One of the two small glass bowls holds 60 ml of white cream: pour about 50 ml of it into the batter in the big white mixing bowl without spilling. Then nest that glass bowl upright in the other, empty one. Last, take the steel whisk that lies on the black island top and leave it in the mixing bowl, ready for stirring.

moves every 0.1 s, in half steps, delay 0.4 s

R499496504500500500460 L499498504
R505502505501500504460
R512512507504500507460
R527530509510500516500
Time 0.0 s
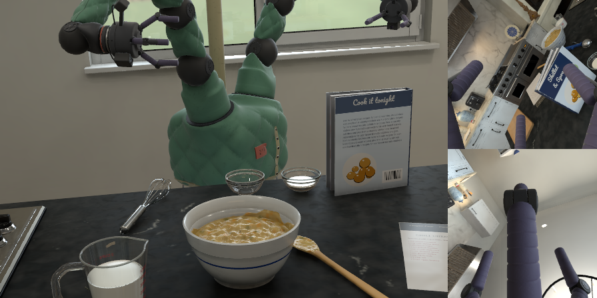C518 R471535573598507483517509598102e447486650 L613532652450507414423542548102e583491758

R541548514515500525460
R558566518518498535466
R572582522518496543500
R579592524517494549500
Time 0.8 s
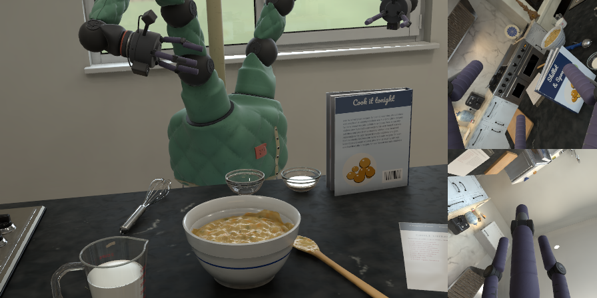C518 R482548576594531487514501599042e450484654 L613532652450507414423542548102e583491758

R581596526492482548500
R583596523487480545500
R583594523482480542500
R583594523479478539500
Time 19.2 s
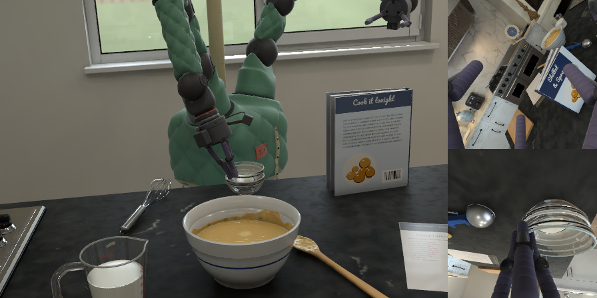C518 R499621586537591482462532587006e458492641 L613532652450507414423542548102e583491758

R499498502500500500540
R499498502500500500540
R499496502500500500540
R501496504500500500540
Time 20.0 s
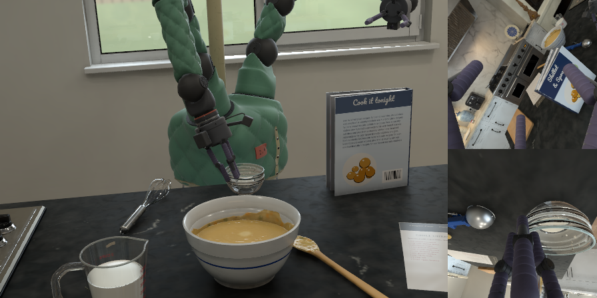C518 R499622586536591482462532587040e458493641 L613532652450507414423542548102e583491758

hold
R497482503
R494464502
R489436499501496502500
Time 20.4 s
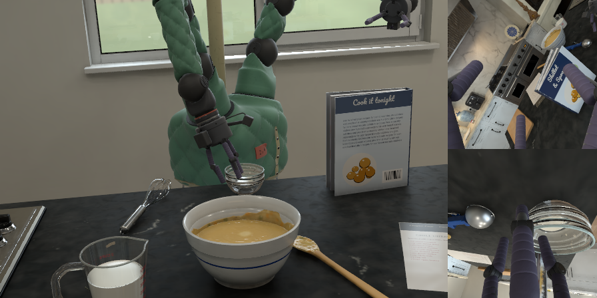C518 R500621586536591482462532587050e458493641 L613532652450507414423542548102e583491758

R478424495502492506500
R451434478506478513500
R422458463511466524500
R399480446515456531500
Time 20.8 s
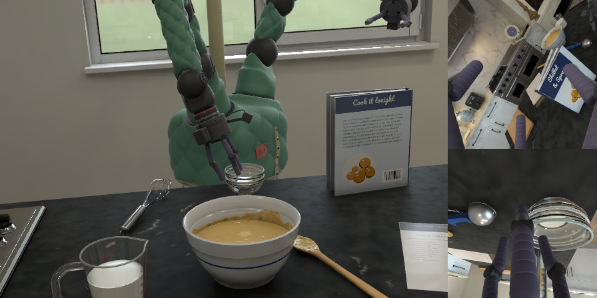C518 R499617586536592483462532587050e457490644 L613532652450507414423542548102e583491758

R386492437516450537500
R381498434515448540500
R381500434515446540500
R382500436515446540500
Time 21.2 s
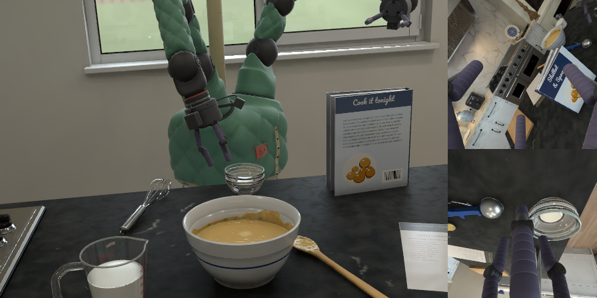C518 R488608581528596492445523580050e456488645 L613532653450507414423542548102e583491758

R382500436515446540500
R382508436515448540500
R386520437514450538500
R403538445513458532500
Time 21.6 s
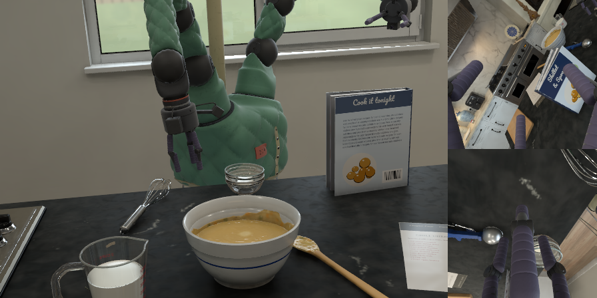C518 R469608569507600506420502560050e456494634 L613532652450507414423542548102e583491758

R422552455509466525500
R444552469507476517500
R464542483503484512500
R481524493
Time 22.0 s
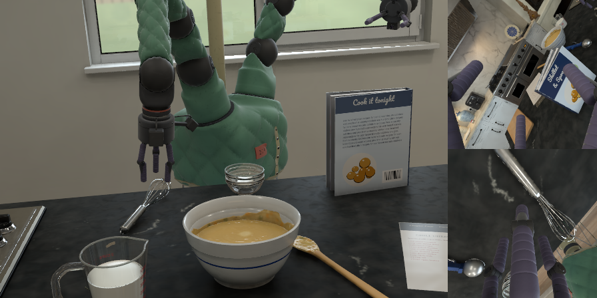C518 R452610559485598513409482537050e455500626 L613532652450507414423542548102e583491758

hold
hold
hold
R494506502
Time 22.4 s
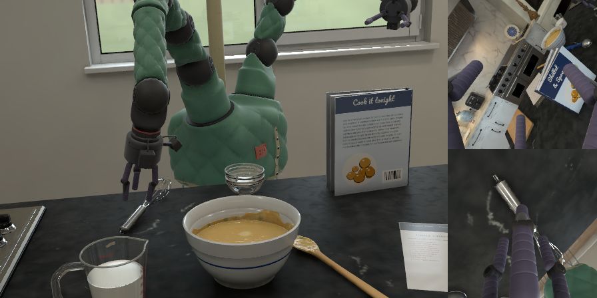C518 R442619554474596514407471523050e455510617 L612532652450507414423542548102e583491758

R490516501
R481532499
R477542500
R478544502
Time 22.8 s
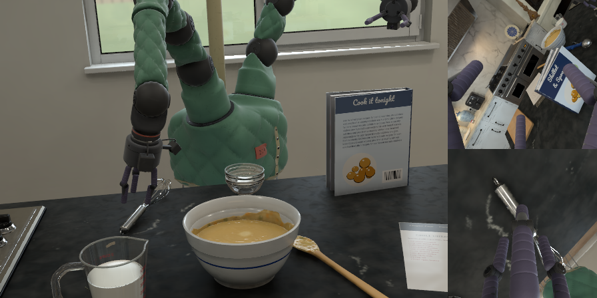C518 R442620553473595514407471523050e455510616 L613532652450507414423542548102e583491758

R481542505
R487534506
R492526508
R495514505
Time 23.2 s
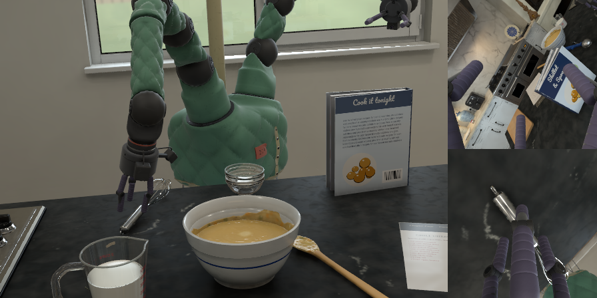C518 R438627553474595514407471523050e454514614 L612532652450507414423542548102e583491758

hold
hold
hold
R499496502500500500460
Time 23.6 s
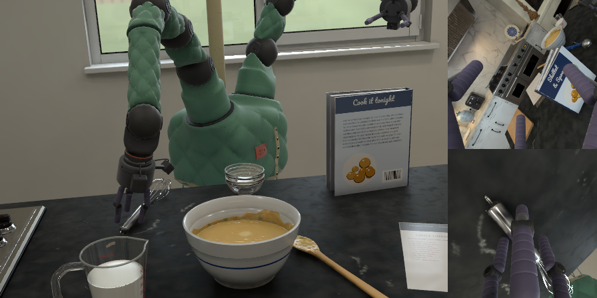C518 R436632554474595514407471523050e453517612 L613532652450507414423542548102e583491758

R499496502500500500460
R501496502500500500460
hold
hold
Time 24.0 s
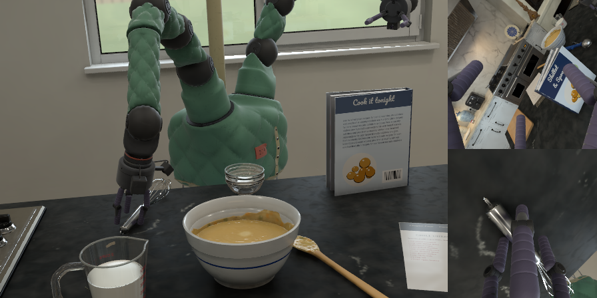C518 R436632554473595514407471523050e453517612 L613532652450507414423542548102e583491758

R499496504500500500462
hold
hold
R499494502
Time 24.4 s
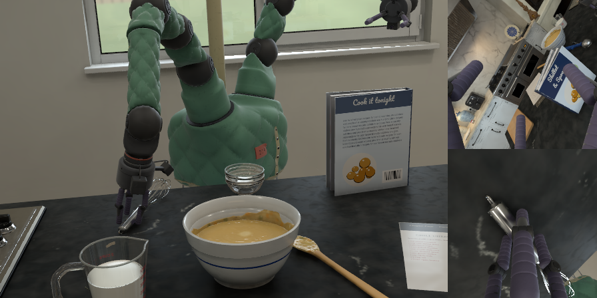C518 R436632553473595514407471522032e453517612 L613532652450507414423542548102e583491758

R501480502
R501460502
R506430500498498501500
R515408496498494499500
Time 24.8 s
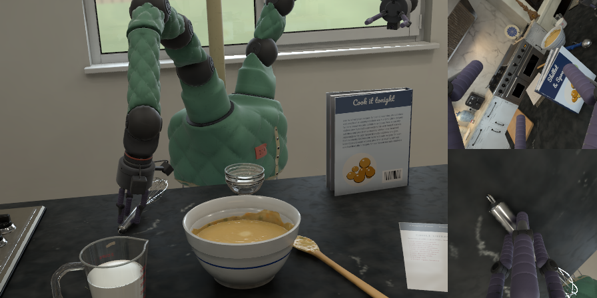C518 R436632554473595514407471522030e453517612 L613532652450507414423542548102e583491758

R542402487496482499500
R568406476493470498500
R592416465489460499500
R605422460487454497500
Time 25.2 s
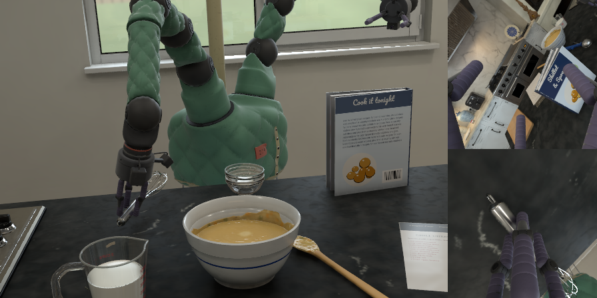C518 R437626553473595513407471522030e453514614 L612532652450507414423542548102e583491758

R610426456487450497500
R612428456486450495500
R612428456486450495500
R612428456484450496500
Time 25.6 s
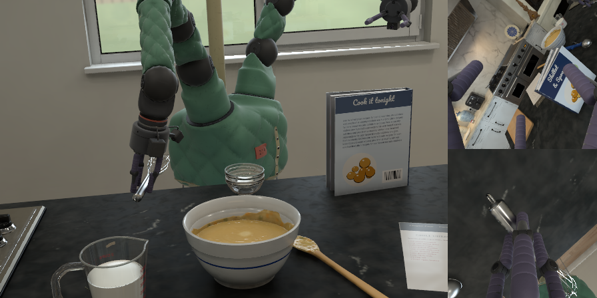C518 R451609548472596502404472503030e459504621 L613532652450507414423542548102e583491758

R615430457484448496500
R615430457484446496500
R618434454484444496500
R620440453484442496500
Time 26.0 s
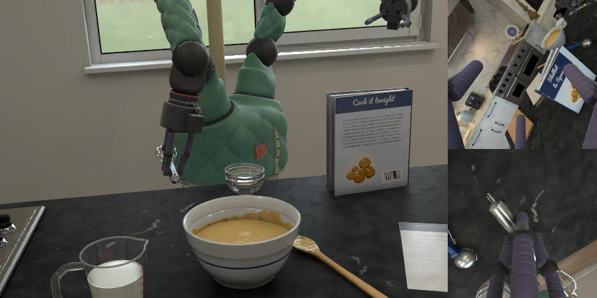C518 R470597539476596486406474477030e464500624 L613532652450507414423542548102e583491758

R622450453482440496500
R624460452482438496500
R624468452480436495500
R622474453480436495500
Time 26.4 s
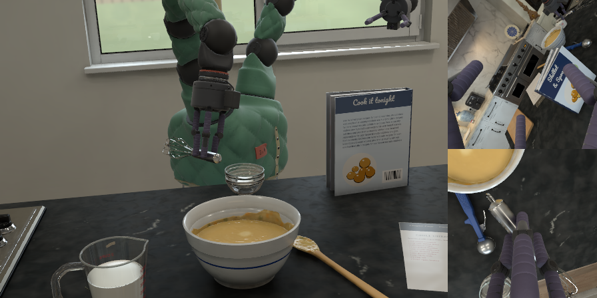C518 R490587531485595471418472450030e469498625 L613532652450507414423542548102e583491758

R620478453480434495500
R620480453480434495500
R620482452480434495500
R620484452482434494500
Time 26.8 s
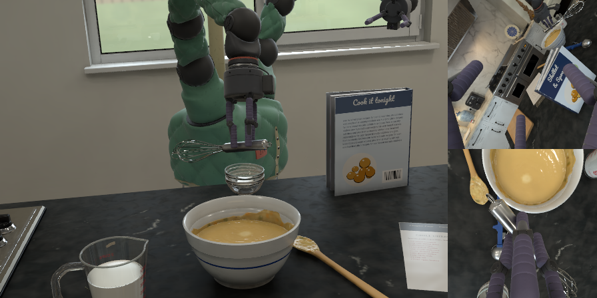C518 R509582524498592460437468429030e474498624 L613532652450507414423542548102e583491758

R618484454482434494500
R612484456482436494500
R586496458484446486500
R552504463488458478500
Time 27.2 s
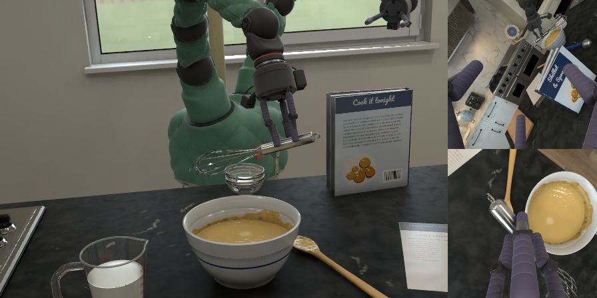C518 R532579514520586453472460413030e481504618 L613532652450507414423542548102e583491758

R514512474495474474500
R490510484498488478500
R484508494500496485500
hold
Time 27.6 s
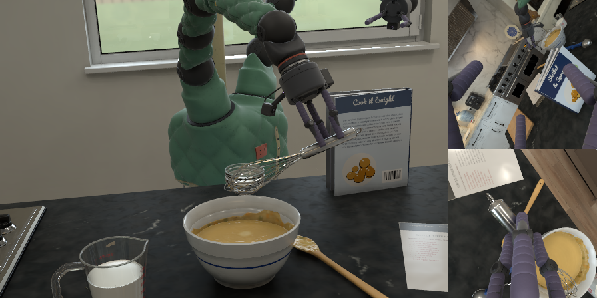C518 R549578506540580456498453412030e487513611 L613532652450507414423542548102e583491758

hold
R499496502
hold
hold
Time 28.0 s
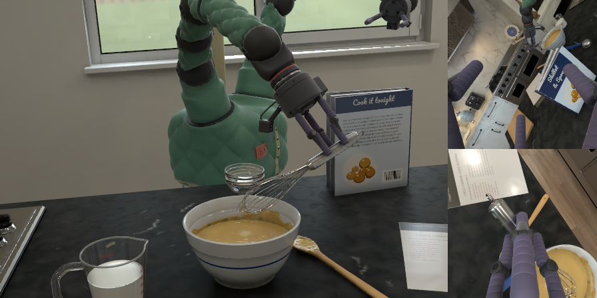C518 R548580504551576458499452412030e484516609 L612532652450507414423542548102e583491758

hold
R499494504
hold
hold
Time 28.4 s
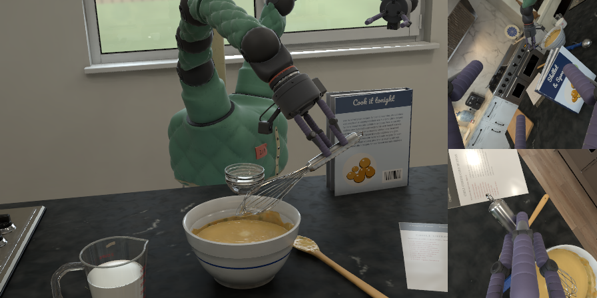C518 R547581504551575458499452412030e484516609 L613532652450507414423542548102e583491758

R493504504
R486514502499500498500
R475530498501500498500
R470538496
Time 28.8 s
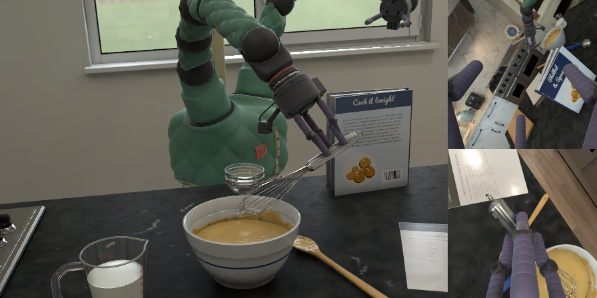C518 R547580504551575458499452412030e484516609 L613532652450507414423542548102e583491758

R465542495
R467540494
R470538496499500502500
R472536497
